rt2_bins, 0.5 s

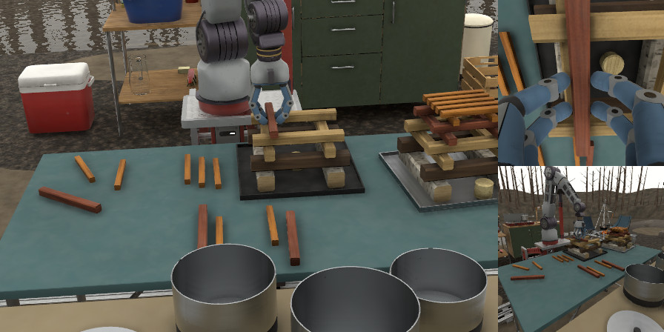R 640 112 152, 0 0 -100, 1 100 0, 20, tips 18 -18 147, 18 18 147, -18 18 146, -18 -18 146. Base. Camera 2272 8 820, -90 2 -44, 5 100 -4

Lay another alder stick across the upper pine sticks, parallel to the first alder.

0 129 125 140 128 128 124 195 128 126 128 128 131 128 128 129 128 128 125 128 128 128 128
